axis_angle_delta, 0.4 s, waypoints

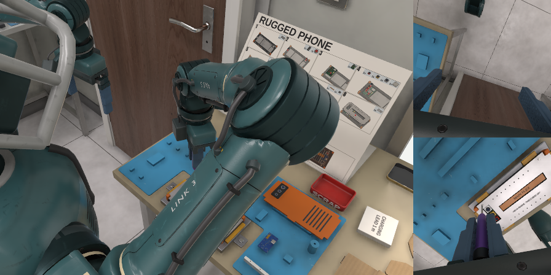R 393 -36 946, 0 0 -100, -46 -89 0, 14. L 317 239 1004, 1 2 -100, -15 99 2, 110. Base. Camera 15 -400 1495, 55 49 -68, 68 -73 3

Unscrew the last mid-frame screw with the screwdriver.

right position: 0.0 0.0 -0.3; rotation: -0.01 0.00 1.00 46.1; gripper: 0.0
left position: 0.0 0.0 0.0
base: 0.0 0.0 0.0
